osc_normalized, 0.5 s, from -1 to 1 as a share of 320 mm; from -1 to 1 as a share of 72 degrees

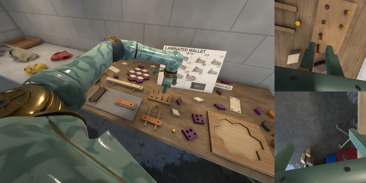R 368 -416 144, 0 0 -100, 93 36 0, 110. L 562 215 111, -1 1 -100, 94 33 0, 22. Base. Camera 120 52 554, 52 46 -72, 67 -75 0

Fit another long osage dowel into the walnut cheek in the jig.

[0.000, 0.000, 0.000, 0.000, 0.000, 0.000, -1.00, 0.003, -0.007, -0.015, 0.000, 0.000, 0.000, 0.61, 0.000, 0.000, 0.000]
